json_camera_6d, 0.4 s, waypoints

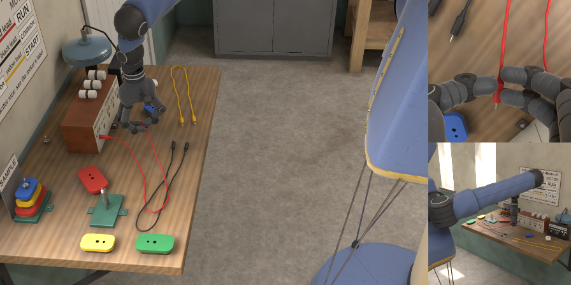R -216 -47 1622, 5 77 64, -88 33 -33, 2, tips 0 -14 159, 15 10 160, -15 12 160. Base. Camera 1057, -4 -77 -64
{"arm": {"position": [-0.216, -0.047, 1.622], "rotation": [0.463, 0.546, -0.698, -0.885, 0.331, -0.329], "gripper": 0.002, "thumb": [0.000, -0.014, 0.159], "index": [0.015, 0.010, 0.160], "middle": [-0.015, 0.012, 0.160]}, "base": [0.000, 0.000, 0.000]}

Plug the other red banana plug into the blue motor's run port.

{"arm": {"position": [-0.214, -0.121, 1.674], "rotation": [0.663, 0.450, -0.598, -0.747, 0.452, -0.487], "gripper": 0.000, "thumb": [0.000, -0.008, 0.156], "index": [0.015, 0.005, 0.157], "middle": [-0.015, 0.006, 0.157]}, "base": [0.000, 0.000, 0.000]}
